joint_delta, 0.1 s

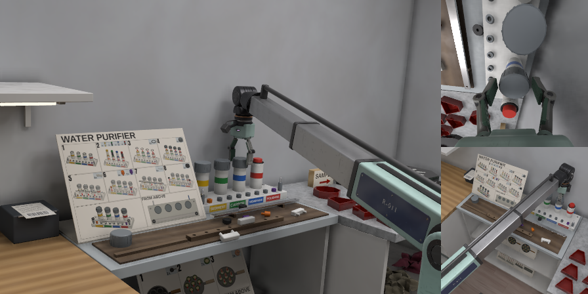R joints 16 101 268 268 0 -101 64, 992 -265 142, 0 0 -100, 98 18 0, 66. Torso joints 546. Base. Camera -327 943 495, 75 -64 -17, -64 -77 6

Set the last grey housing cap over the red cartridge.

R500500500500500500503500 B500500500
